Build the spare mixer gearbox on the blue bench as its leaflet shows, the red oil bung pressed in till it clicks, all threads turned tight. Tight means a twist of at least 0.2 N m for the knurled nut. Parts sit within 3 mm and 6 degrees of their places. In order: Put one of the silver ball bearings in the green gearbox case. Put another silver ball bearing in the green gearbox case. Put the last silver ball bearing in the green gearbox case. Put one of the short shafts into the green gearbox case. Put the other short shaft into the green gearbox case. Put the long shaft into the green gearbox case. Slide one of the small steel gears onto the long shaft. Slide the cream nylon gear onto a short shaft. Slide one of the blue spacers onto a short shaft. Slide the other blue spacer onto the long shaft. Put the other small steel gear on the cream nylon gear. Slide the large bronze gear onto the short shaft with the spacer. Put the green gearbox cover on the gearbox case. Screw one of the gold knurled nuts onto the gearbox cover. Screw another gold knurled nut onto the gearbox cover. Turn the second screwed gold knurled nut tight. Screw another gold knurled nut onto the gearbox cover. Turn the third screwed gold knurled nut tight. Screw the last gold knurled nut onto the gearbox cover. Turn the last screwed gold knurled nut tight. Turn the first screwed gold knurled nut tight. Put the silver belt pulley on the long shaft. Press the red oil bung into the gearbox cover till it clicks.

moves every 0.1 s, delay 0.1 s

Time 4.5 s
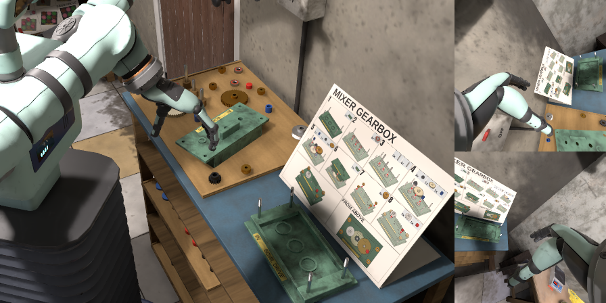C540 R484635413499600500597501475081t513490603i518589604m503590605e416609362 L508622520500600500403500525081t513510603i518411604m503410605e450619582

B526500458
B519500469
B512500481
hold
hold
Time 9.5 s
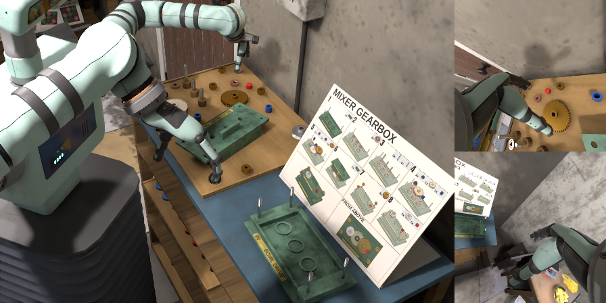C540 R485635399500600500593500463081t513490603i518589604m503590605e413609355 L510712605500600495475495403081t513510603i520411604m505410605e431670598

L490495512504496500500e494495501
L494497506e495496501
Le500499500
hold
hold
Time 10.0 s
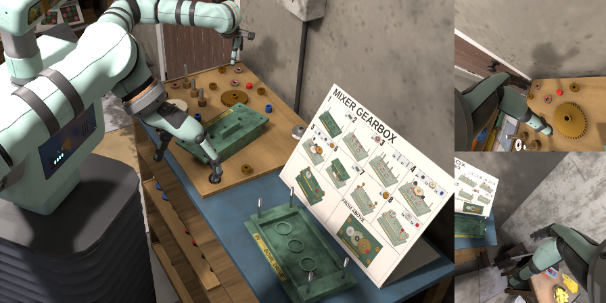C540 R486635399500600500593500463081t513490603i518589604m503590605e413609355 L507711610500600500480500402081t513510603i520411604m505410605e428668599

hold
hold
L498497499
L497496499
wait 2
L500498512t500499500i500504501m500502500
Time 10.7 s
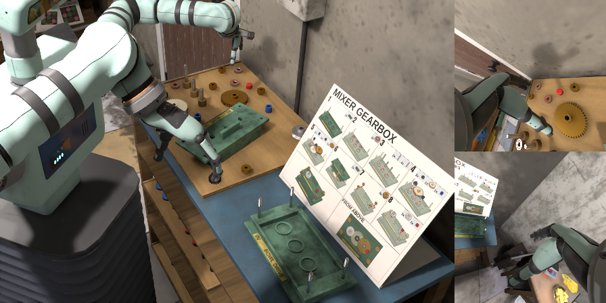C540 R486635399500600500593500463081t513490603i518589604m503590605e413609355 L506710610500600500479500402081t513510603i520411604m505410605e427668599

L502499526t500493501i500510501m500507500
L503500537t500488501i500514501m500512500
L504502545t500485501i500512500m500512500
L504507548501500499500t500488500i500511500m500512500
L504512548t500490500i500504500m500511500
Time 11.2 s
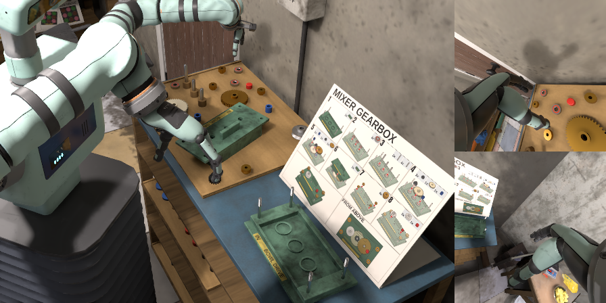C540 R486635399500600500593500463081t513490603i518589604m503590605e413609355 L508711625499600499480499402063t513499605i520425606m505422605e429671598

L503520545i500504500m500505500
L503529540t500499500i500500499m500500499
L502536531t500493500i500504500m500502500
L501540520t500499500i500501500
L500535510t500492499i500505500m500505500
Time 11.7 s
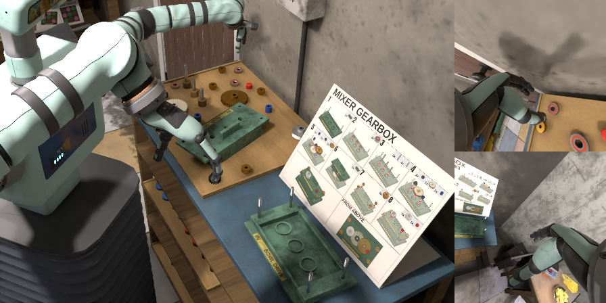C540 R486635399500600500593500463081t513490603i518589604m503590605e413609355 L511725648499600499480499402046t513490605i520431605m505430605e437678596

L499524504t500502500i501500500m500501500
L498512501i500499500
Li500498500
hold
hold
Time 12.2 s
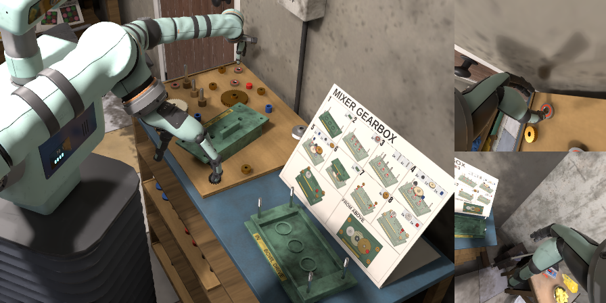C540 R486635399500600500593500463081t513490603i518589604m503590605e413609355 L511737651500600500479500402043t513488605i520433605m505433605e440683594

L496502497
L494506495
L495510496
L497513498
L499515499
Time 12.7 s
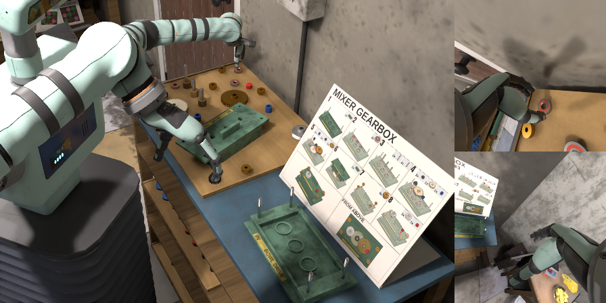C540 R486635399500600500593500463081t513490603i518589604m503590605e413609355 L509740650500600500480500402044t513489605i520432605m505433605e438685594

L500516499
L499512499
L499508499
hold
L498502500
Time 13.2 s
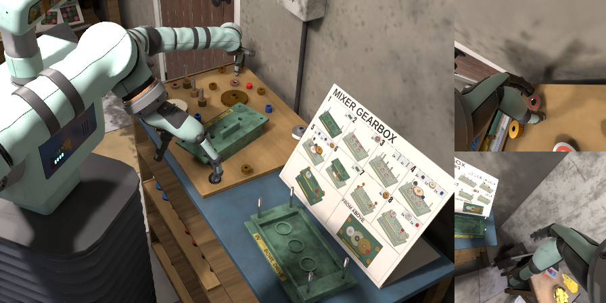C540 R486635399500600500593500463081t513490603i518589604m503590605e413609355 L510748650500600500479500402044t512489605i520432605m505433605e440688592

hold
hold
L499500500t500495500i500505500m500505500
L499498500
L499497500i500505500
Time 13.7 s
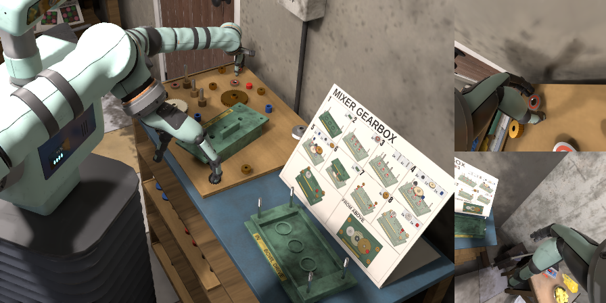C540 R485635399500600500593500463081t513490603i518589604m503590605e413609355 L510748650500600500479500402043t513489605i520433605m505433605e440689592

Lt500495500i500505500m500505500
Lt500495500i500505500
Li500505500m500504500
L498498499t500496500i500505500m500504500
Lt499500500i500505500m500505500
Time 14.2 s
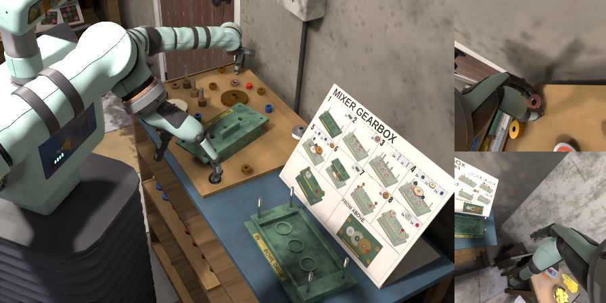C540 R486635399500600500593500463081t513490603i518589604m503590605e413609355 L510748650500600500479500402029t513482605i520441605m505441605e440688592

Lt500496499i500501499m500501499
Lt501487497i499504498m500503498
Lt502479495i499507498m500506498
L499497500t502479494i499509498m500509497
L499491499500501500500i499510498
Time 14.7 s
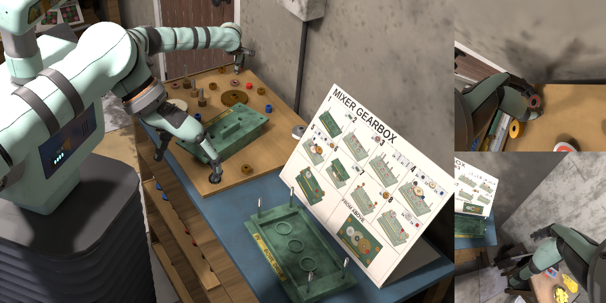C540 R486635399500600500593500463081t513490603i518589604m503590605e413609355 L510748650500600500479500402025t513480604i520443605m505442605e440688592

L499485496500502500500i498511497m499511496
L500479491500505500500
L501475483500509500500e485486508
L503475471500512499500
L505477460500514500500
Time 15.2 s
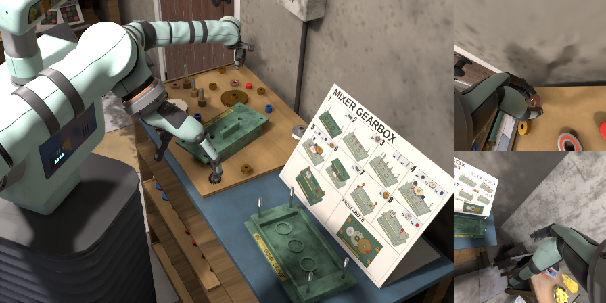C540 R486635399500600500593500463081t513490603i518589604m503590605e413609355 L510740646500600501472500404024t513479604i520443605m505442605e435684594

L507481452499515500500
L507486449499515500500
L507489447499516500500
L508491447499516500500
L508492447499516500500
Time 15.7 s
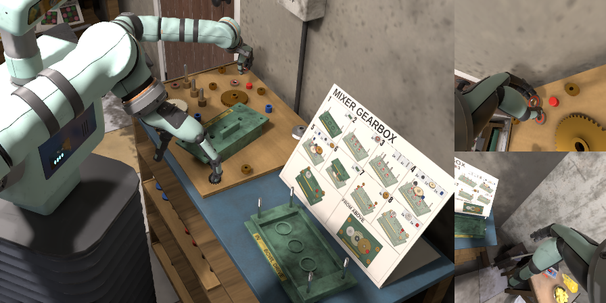C540 R486635399500600500593500463081t513490603i518589604m503590605e413609355 L515731621501600501446501416024t513479604i520443605m505442605e427681596

L507492446499517500500
L507492446499517500500
L507492446499516500500
L507492446499516501500
L508492447499516501500e519493500
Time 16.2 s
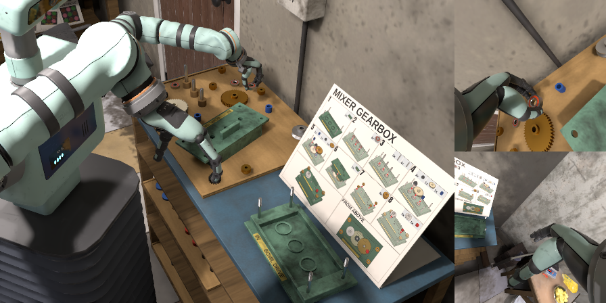C540 R485635399500600500593500463081t513490603i518589604m503590605e413609355 L519728592501600501423501436024t513479604i520443605m505442605e429680596

L508492447499516500500e520492500
L508491446499517499500e522495498
L507491446499517500500e525498496
L507492447499516500500e528496495
L508492447499516500500e531496493
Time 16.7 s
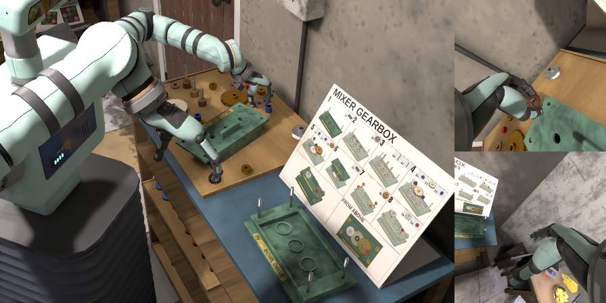C540 R486635399500600500593500463081t513490603i518589604m503590605e413609355 L524724562500600501407500463024t513479604i520443605m505442605e441677596

L508491446499517500500e533499490
L508491446499516500500e534503487
L507491446499516500500e534507484
L508491446499517500500e534512480
L508492446499517500500e533517477
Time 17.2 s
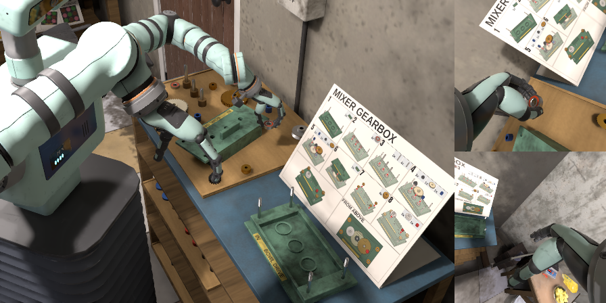C540 R486635399500600500593500463081t513490603i518589604m503590605e413609355 L529721533500600501400500492024t513479604i520443605m505442605e459677590

L508491446499516499500t500481494
L507491446499516499500
L507491446499517500500
L508491446499517500500
L508491446499516500500
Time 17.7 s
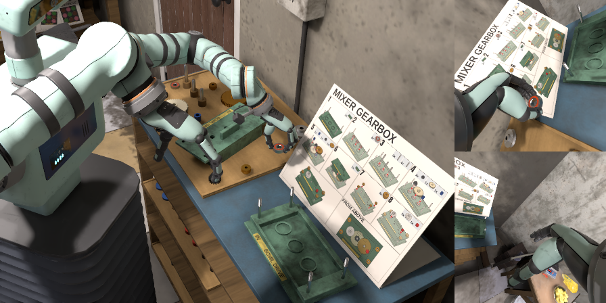C540 R486635399500600500593500463081t513490603i518589604m503590605e413609355 L534718504500600501403500523024t512480604i520444605m505442605e477686575

L507491446499516499500
L507492446500517499500
L507492446500516500500e522508456
L508492446499516500500
L508494446499516499500
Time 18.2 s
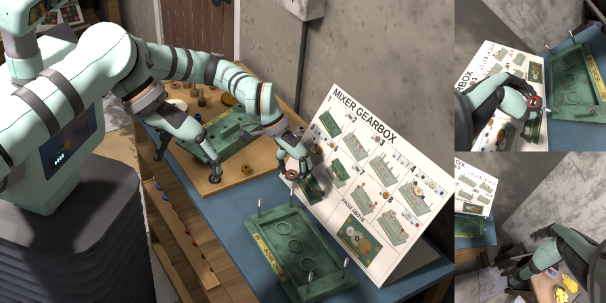C540 R486635399500600500593500463081t513490603i518589604m503590605e413609355 L539714475500600501414499551024t512480604i520444605m505442605e492690553

L507498447499516499500t503480494
L507504448499517499500
L507514451499517499500
L506525457499516499500
L504535468499515499500
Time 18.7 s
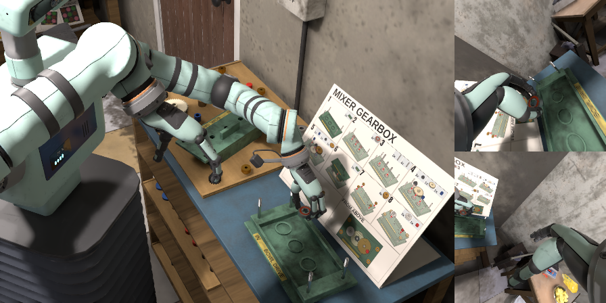C540 R485635399500600500593500463081t513490603i518589604m503590605e413609355 L544717447499600501434499575024t512480604i520444605m505442605e499691529

L502540480499514499500
L501535490499511499500
L500526497499507499500
L499514500
hold
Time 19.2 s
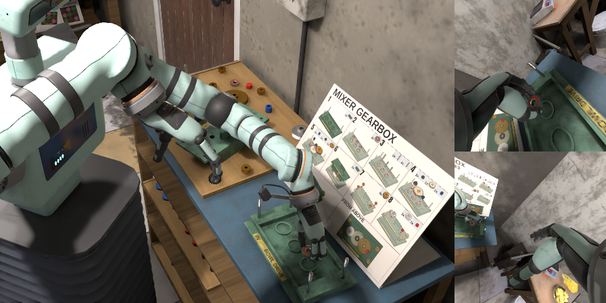C540 R485635399500600500593500463081t513490603i518589604m503590605e412609355 L546736437499600500452500588024t512480604i520444605m505442605e496697518

L499498501500500499500
L499498501
L499499501
L501503502
L503507504
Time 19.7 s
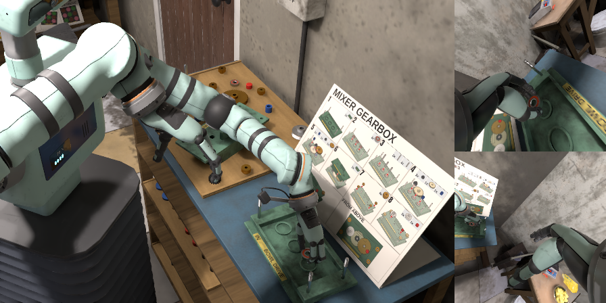C540 R485635399500600500593500463081t513490603i518589604m503590605e412609355 L546737437500600500453500588024t512480604i520444605m505442605e495698518

L502508503
L500508502
L499508501
L499508500
L499506500
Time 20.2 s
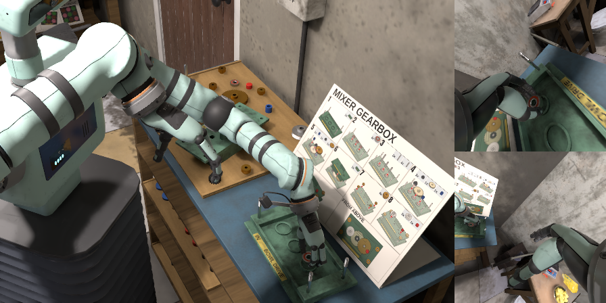C540 R485635399500600500593500463081t513490603i518589604m503590605e412609355 L547743438500600500453500588024t512480604i520444605m505442605e494699518

L498503500
L499502501
L499501501
hold
hold
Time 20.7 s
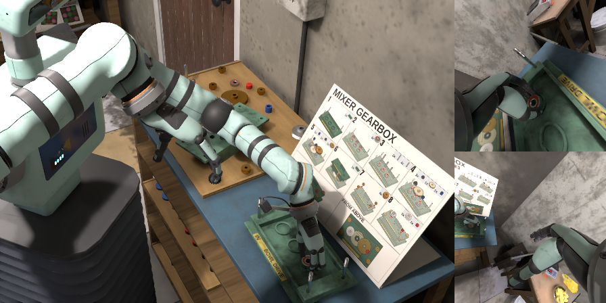C540 R485635399500600500593500463081t513490603i518589604m503590605e412609355 L547745438500600500453500588024t512480604i520444605m505442605e494700518

Lt501490498i499505499m500505499
L499498501t500499500i500501500m500501500
Lt500501500i500499500m500499500
L499497500t500501500i500498500m500498500
L500492500t500501500i500497500m500498500
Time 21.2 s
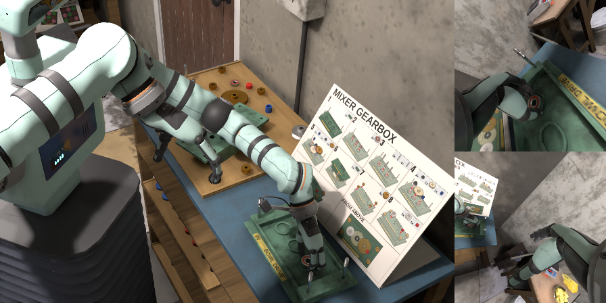C540 R485635399500600500593500463081t513490603i518589604m503590605e413609355 L547745438500600500453500588028t512482605i520442605m505441605e494700518

L501486501t500502500i500497500m500497500
L500489501t500504500i500495500m500496500
hold
Lt501502500
hold
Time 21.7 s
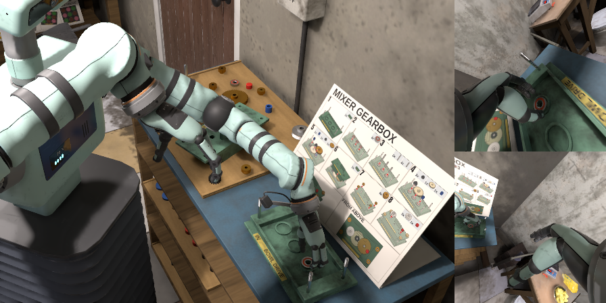C540 R485635399500600500593500463081t513490603i518589604m503590605e412609355 L548742438500600500453500588037t512486605i520436605m505436605e495699518

hold
hold
hold
L499499502
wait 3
L499486501500499500500t500503500i500496500m500496500
L499472502500498500500
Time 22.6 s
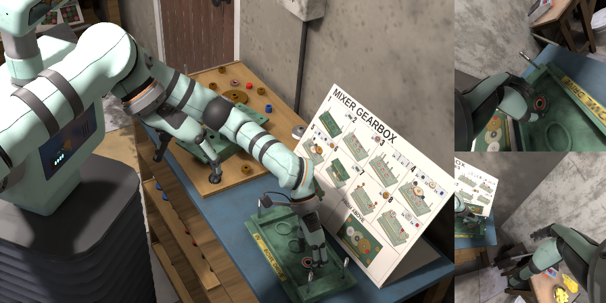C540 R485635399500600500593500463081t513490603i518589604m503590605e412609355 L548742438500600500453500588037t513486605i520436605m505436605e494699518

L498462506500495500500t500503500
L496457512500493500500
L494458523500492500500
L492462534500492501500
L490472544500491501500
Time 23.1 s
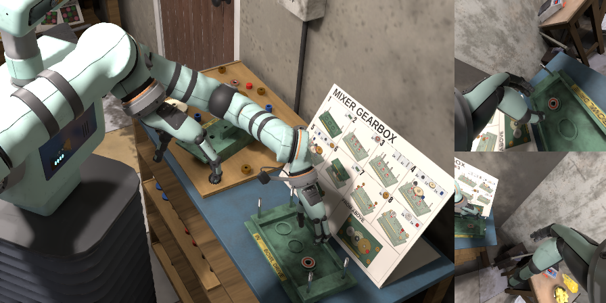C540 R485635398500600500593500463081t513490603i518589604m503590605e412609355 L546723444501600500444501583044t513489605i520432605m505432605e498693526

L489483550500491501500
L488494553500491501500
L488500554501491501500e482501546
L488503554501491501500
L488505553500491501500
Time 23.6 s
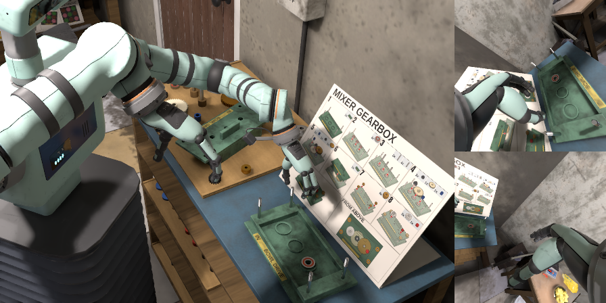C540 R485635399500600500593500463081t513490603i518589604m503590605e412609355 L540715470501600500431501572044t513489605i520432605m505432605e492691551

L488506553500491500500
L488507554501491500500
L488507554501491501500
L488506553501491501500e466487536
L488506553500491501500e463487533
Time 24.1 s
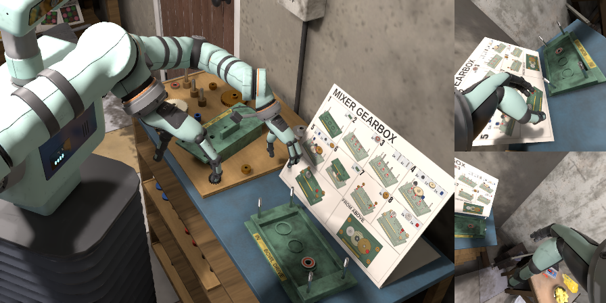C540 R485635399500600500593500463081t513490603i518589604m503590605e413609355 L534719500501600500419501559044t513489605i520432605m505432605e476686576

L488506553500491501500e462484530
L488506553501491500500e462483526
L488506553501491500500e462485522
L488506553501491500500e461491518
L488506553501490500500e460497514
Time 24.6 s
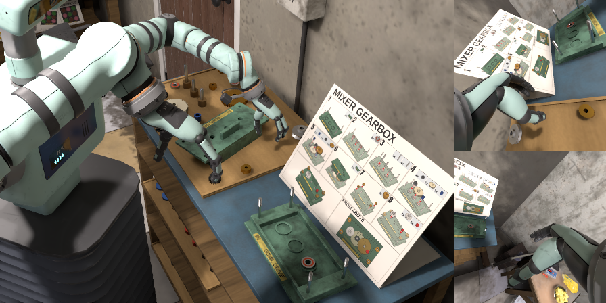C540 R485635399500600500593500463081t513490603i518589604m503590605e413609355 L528723529500600499410501544044t513489605i520432605m505432605e454678591

L488506554501490500500e461500510
L488506554501491500500
L488506554501491500500
L488506554501490500500
L488506554501490500500
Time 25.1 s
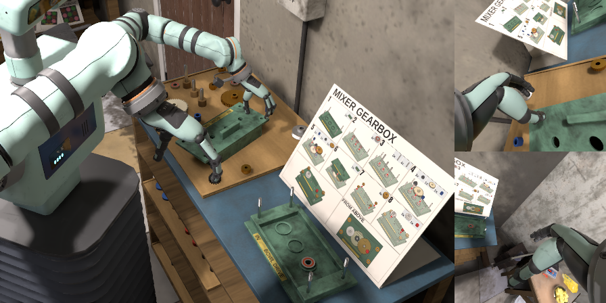C540 R485635399500600500593500463081t513490603i518589604m503590605e413609355 L521727558501600499404501528044t513489605i520432605m505432605e433678597

L488506554501491500500
L488506554501491500500e478504499
L487506554500490500500e481505498
L487505554500490500500e485504498
L488505553501491500500
